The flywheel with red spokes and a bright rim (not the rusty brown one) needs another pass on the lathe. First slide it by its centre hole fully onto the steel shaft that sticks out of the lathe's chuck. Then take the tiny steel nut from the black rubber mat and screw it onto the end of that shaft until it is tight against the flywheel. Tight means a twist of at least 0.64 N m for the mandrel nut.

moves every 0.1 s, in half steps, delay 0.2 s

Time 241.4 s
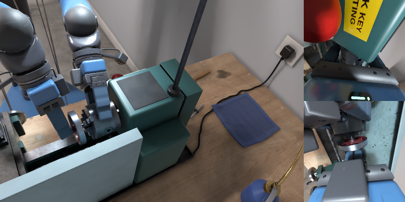C551 R471622319537586466544451425009e391582392 L489622329529556422529418451081e448600450

R500498500492502496500
R500498500480502491500
R500500498460506485500
R500498498443510479500
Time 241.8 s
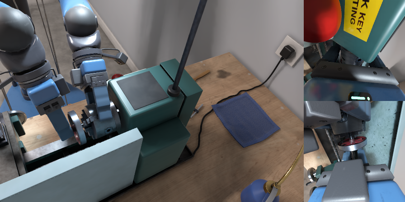C551 R471622319538584462542447427022e389585395 L489622329529556422529418451081e448600450

R498498498437510472500
R500496498439508470500
R500494500447506473500
R500496502459504477500
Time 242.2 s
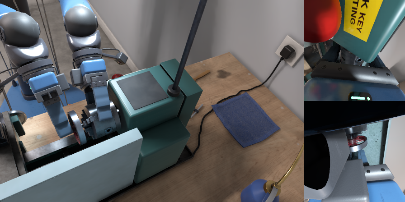C551 R471622318546554430527416453022e379598409 L489622329529556422529418451081e448600450

R502498502466502481500
R502500502478500489500
R500500502490500496500
R500498500498500498500
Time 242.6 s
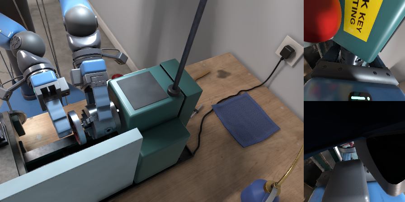C551 R471621318551523417512403480022e376601413 L489622329529556422529418451081e448600450

hold
hold
R498500498500500500478
R498500498502500502500
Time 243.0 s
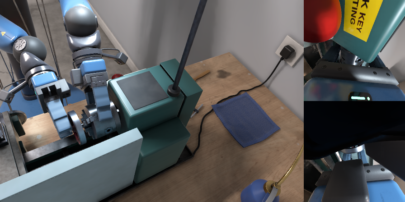C551 R471621319551521417510402482022e376601413 L489622329529556422529418451081e448600450

R498500500508500506500
R500500500516500508500
R500502498530498515500
R500502500539498521500
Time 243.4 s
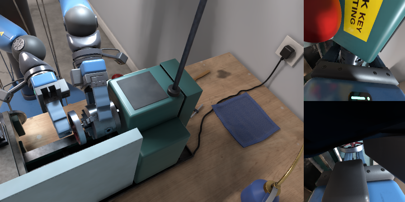C551 R471621318550526418513403478010e376600413 L489622329529556422529418451081e448600450

R500502500545496525500
R500504500559492530500
R500504500569490530500
R500504502561490524500
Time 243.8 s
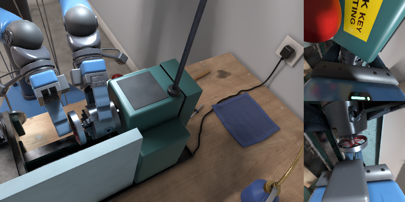C551 R471622318545558432529418450009e383594405 L489622329529556422529418451081e448600450

R500502502546494517500
R500500500524498509500
R500498500508500502500
hold
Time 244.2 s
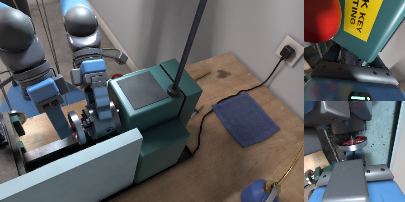C551 R471622319537586465544450425009e391582393 L489622329529556422529418451081e448600450

hold
R500498500500500500513
R500498500498500500500
R500498500490500496500
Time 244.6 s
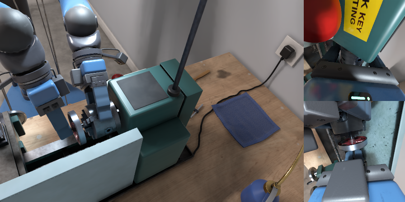C551 R471622319537587466544452424009e391581392 L489622329529556422529418451081e448600450

R500498500480502491500
R500500498460506485500
R500500498443510477500
R498498498439510472500
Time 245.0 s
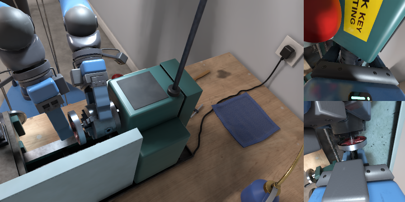C551 R471622318540580456540441430022e387588399 L489622329529556422529418451081e448600450

R498496498441508472500
R500496500445506473500
R500498502457504477500
R502500502466502481500
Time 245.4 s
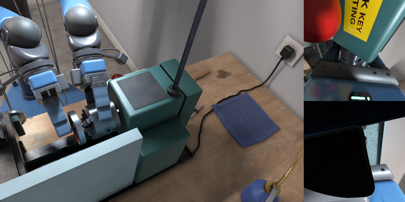C551 R471621318548539422519408466022e378599411 L489622329529556422529418451081e448600450

R502500502478500487500
hold
hold
R498500500500500500478
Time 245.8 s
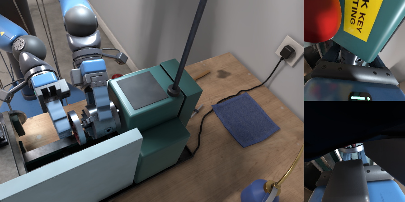C551 R471621318551521417510402482022e376601413 L489622329529556422529418451081e448600450

hold
R498500498508500504500
R500500498518500510500
R500500498530500517500
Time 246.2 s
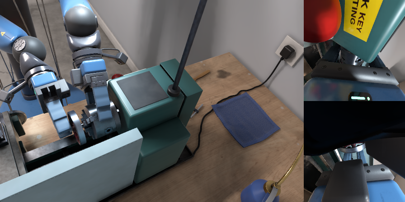C551 R471621318551523417511403479010e376601413 L489622329529556422529418451081e448600450

R500502498537498521500
R500502498545494525500
R500504498561492530500
R500504500569490530500
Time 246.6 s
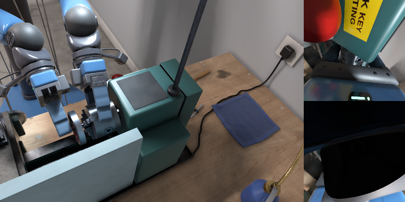C551 R471622318547552429526415455009e380597408 L489622329529556422529418451081e448600450

R500504500561492526500
R498502500546494517500
R498500500524498509500
hold
